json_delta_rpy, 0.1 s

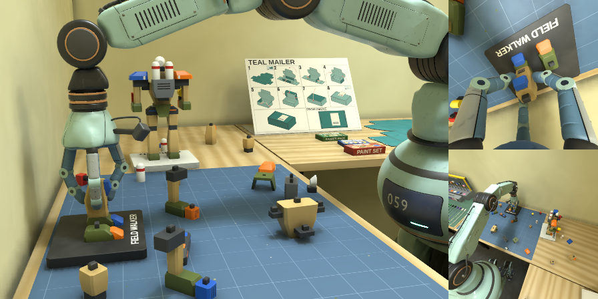R 643 -141 847, -1 1 -100, 95 32 -1, 30, tips 0 -22 145, 21 12 146, -20 12 145. Base. Camera 776 585 1099, -45 -86 -23, -89 46 0

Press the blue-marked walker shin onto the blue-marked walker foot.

{"arm": {"position": {"x": -0.1, "y": -0.1, "z": -2.5}, "grip": 0.11}}
